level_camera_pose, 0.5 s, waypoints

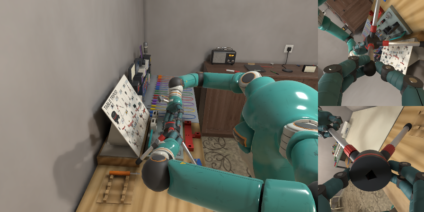R 63 492 740, -10 45 -89, -48 76 44, 56, tips 0 -39 145, 12 35 146, -12 34 146. L 35 422 552, 13 34 93, -74 66 -14, 9, tips 0 14 144, 12 -9 145, -12 -14 146. Base. Camera 747, 1 47 88, 100 -1 0
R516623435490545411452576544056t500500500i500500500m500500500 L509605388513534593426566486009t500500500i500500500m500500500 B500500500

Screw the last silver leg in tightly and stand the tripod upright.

R516623435490544411453577544042t500538487i500469490m500469490 L509605388513535593405477522000t500471483i500522489m500526487
